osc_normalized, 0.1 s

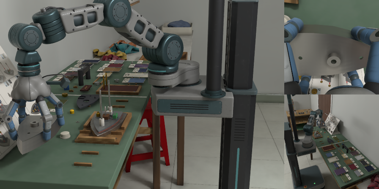R 449 544 83, 0 0 -100, 62 78 1, 125, tips 0 -82 158, 62 0 157, 0 62 158, -83 0 158. Base. Camera -13 1470 493, 15 -94 -31, -99 -15 -2

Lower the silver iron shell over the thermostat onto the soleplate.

[-0.046, -0.094, 0.128, 0.002, -0.001, -0.018, -0.38, 0.000, 0.000, 0.000, 0.000, 0.000, 0.000, 0.000, 0.000, 0.000, 0.000, 0.000, 0.000, 0.000, 0.000, 0.000]
